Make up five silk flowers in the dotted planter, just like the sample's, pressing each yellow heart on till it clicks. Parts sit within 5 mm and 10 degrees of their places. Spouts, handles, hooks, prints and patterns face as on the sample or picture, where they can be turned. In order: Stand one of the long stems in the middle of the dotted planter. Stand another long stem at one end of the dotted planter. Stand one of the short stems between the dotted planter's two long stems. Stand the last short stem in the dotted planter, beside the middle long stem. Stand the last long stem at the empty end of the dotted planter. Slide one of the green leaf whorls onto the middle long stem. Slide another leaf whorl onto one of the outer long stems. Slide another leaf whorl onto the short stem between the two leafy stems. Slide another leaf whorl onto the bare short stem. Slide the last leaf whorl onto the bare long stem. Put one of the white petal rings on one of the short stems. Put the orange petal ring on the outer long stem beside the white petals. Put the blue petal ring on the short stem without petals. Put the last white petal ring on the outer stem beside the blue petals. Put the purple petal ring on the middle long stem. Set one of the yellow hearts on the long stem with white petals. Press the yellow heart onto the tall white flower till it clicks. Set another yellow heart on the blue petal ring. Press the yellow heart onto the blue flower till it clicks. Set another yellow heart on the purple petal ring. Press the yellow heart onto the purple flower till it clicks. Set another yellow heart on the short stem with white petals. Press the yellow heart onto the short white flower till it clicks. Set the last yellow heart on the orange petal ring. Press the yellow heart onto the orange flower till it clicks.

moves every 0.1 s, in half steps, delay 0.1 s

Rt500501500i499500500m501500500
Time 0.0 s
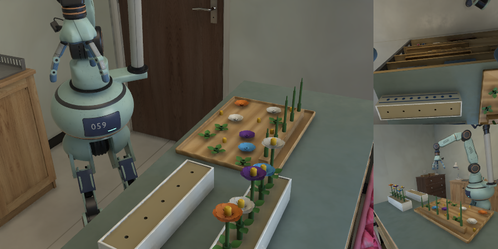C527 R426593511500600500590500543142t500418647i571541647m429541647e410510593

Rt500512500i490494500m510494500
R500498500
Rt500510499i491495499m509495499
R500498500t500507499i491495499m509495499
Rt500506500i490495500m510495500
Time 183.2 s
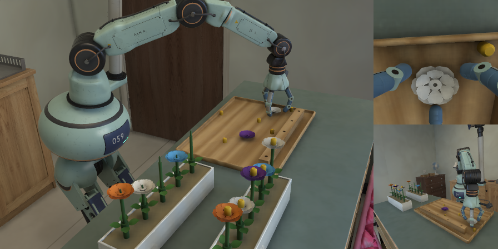C527 R578669602500600500547500412065t500459647i535520647m465520647e500569589

Rt500505500i495497500m505498500
Rt500505500i495497500m505498500
Rt500505500i495497500m504497500
Rt500501499i498499499m501499499
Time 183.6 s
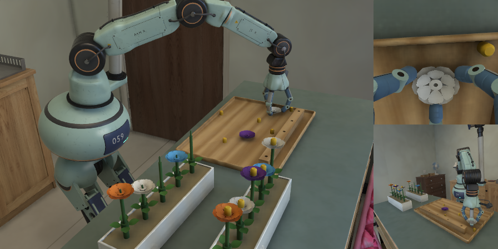C527 R578669602500600500547500412051t500467647i529517647m471517647e500569589

Rt500502499i497498499m503498499
R498496500
R496478494
R492456486500498500500
R476444464500496500500
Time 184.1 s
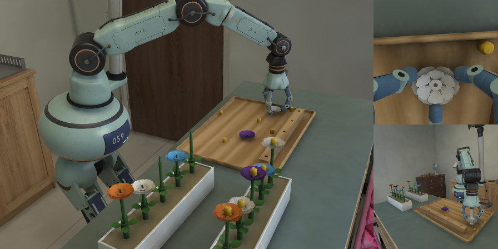C527 R577667601500600500547500412050t500467647i528516647m471516647e500567589

R459442441500494500500
R453444427500492500500
R451448423500490500500
R449454421500490502500
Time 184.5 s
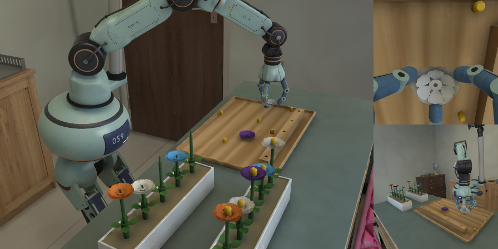C527 R570654590501600500551500414050t500467647i528516647m471516647e492552582

R447456421500490502500
R447458419500488502500
R447458419498488502500
R447458419498488500500
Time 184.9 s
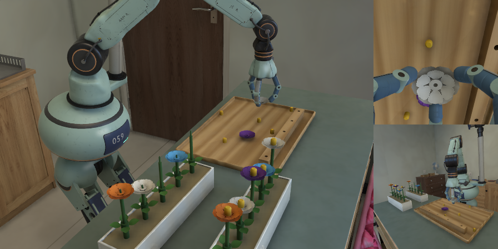C527 R559644572501600501558500418050t500467647i528516647m471516647e482539573

R447460419500488500500
R447462419500488502500
R447462419498490502500
R445462419498490502500
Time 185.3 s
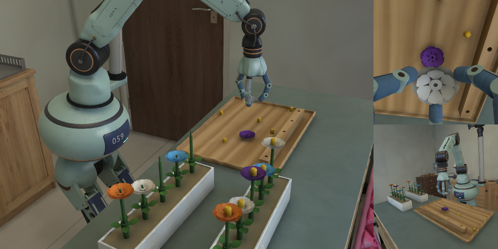C527 R547636554501600500565500424050t500467647i528516647m471516647e472530566

R445464419500488502500
R447464417500488500500
R447466419498488500500
R447466419498488502500
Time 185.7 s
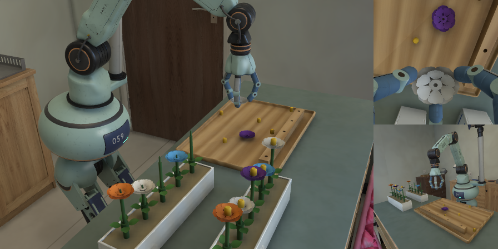C527 R535627536501600501571500430050t500467647i528516647m471516647e462524561

R445466419500490502500
R445466417500490502500
R445466417498488500500
R445468417498488500500
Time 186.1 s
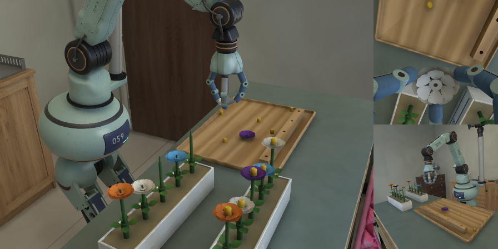C527 R523620518501600501577500436050t500467647i528516647m471516647e454521557

R445468417498488502500
R447470417500488502500
R447472417500490500500
R445474417498490500500
